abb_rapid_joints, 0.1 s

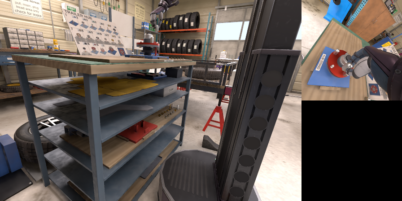R joints 89 70 -125 114 81 -21 -11, 404 -213 1059, 0 0 -100, 58 82 0, 11, tips 12 26 104, 20 52 105, 6 48 105, -8 36 47, -18 35 43. Torso joints 893. Base. Camera 131 707 891, 28 -91 -30, -95 -31 5
MoveAbsJ [88.8,69.8,-125.3,114.5,80.6,-21.1,-11.3], vmax, fine, tool0;
g_MoveTo 11.0;
Set_thumb [12.1,26.4,103.8];
Set_index [19.7,51.8,105.4];
Set_middle [5.6,48.2,105.0];
Set_ring [-8.2,36.0,46.7];
Set_little [-18.3,34.8,42.7];
Set_torso [893.1];
Set_base [0.0,0.0,0.0];

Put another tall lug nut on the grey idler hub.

MoveAbsJ [87.4,66.3,-121.7,110.1,100.1,-25.2,-36.0], vmax, fine, tool0;
g_MoveTo 0.2;
Set_thumb [14.3,40.8,99.2];
Set_index [17.8,40.6,101.4];
Set_middle [5.3,43.0,102.8];
Set_ring [-8.3,35.3,47.3];
Set_little [-18.1,34.9,42.8];
Set_torso [891.6];
